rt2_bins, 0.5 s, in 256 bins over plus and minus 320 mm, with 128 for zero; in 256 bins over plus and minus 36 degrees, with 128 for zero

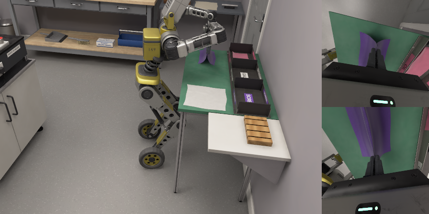R 358 111 93, 0 0 -100, 97 -23 0, 2. L 406 306 92, 1 0 -100, 97 -23 1, 3. Base. Camera -184 -1840 1002, 9 81 -58, 100 -8 4

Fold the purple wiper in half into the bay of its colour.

0 127 121 152 128 128 132 255 126 121 153 128 130 131 241 128 128 128
